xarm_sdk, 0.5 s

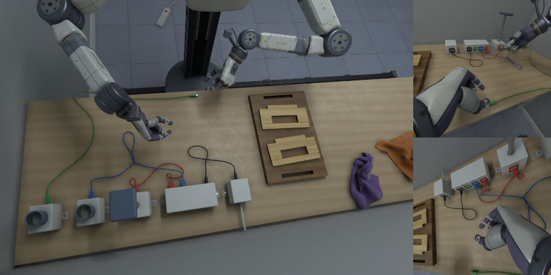R 553 -229 138, -19 85 -49, 74 -20 -64, 8, tips 15 30 124, 15 63 125, 7 43 74, -10 41 66, -22 39 60. L 371 -57 112, -3 -68 -73, -100 5 0, 12, tips 15 -27 124, 15 -67 125, 6 -43 74, -10 -40 66, -22 -40 59. Base. Camera 826 -227 907, -27 16 -95, 14 98 13
right.set_servo_cartesian([553.2, -228.5, 138.2, -127.5, -36.0, 37.1])
right.set_gripper_position(74)
right.move_thumb(15.2, 29.9, 124.1)
right.move_index(15.5, 63.2, 125.2)
right.move_middle(6.5, 43.3, 73.8)
right.move_ring(-10.3, 40.6, 66.1)
right.move_little(-21.7, 39.0, 59.5)
left.set_servo_cartesian([371.4, -57.4, 111.6, 179.9, -42.9, -92.6])
left.set_gripper_position(111)
left.move_thumb(14.7, -27.4, 124.1)
left.move_index(15.3, -66.6, 125.0)
left.move_middle(6.1, -43.2, 74.2)
left.move_ring(-9.6, -40.3, 65.9)
left.move_little(-21.8, -39.6, 59.2)
base.move(0.0, 0.0, 0.0)

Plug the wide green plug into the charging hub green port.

right.set_servo_cartesian([553.2, -228.3, 138.3, -127.5, -35.9, 37.1])
right.set_gripper_position(72)
right.move_thumb(15.2, 29.6, 123.9)
right.move_index(15.7, 63.4, 125.1)
right.move_middle(6.5, 43.3, 73.5)
right.move_ring(-10.4, 40.4, 65.3)
right.move_little(-21.1, 39.2, 58.9)
left.set_servo_cartesian([370.5, -55.4, 55.1, 180.0, -42.9, -91.8])
left.set_gripper_position(108)
left.move_index(15.2, -66.1, 125.0)
left.move_middle(6.0, -43.3, 74.4)
left.move_ring(-9.7, -40.3, 65.3)
left.move_little(-21.7, -39.6, 59.3)
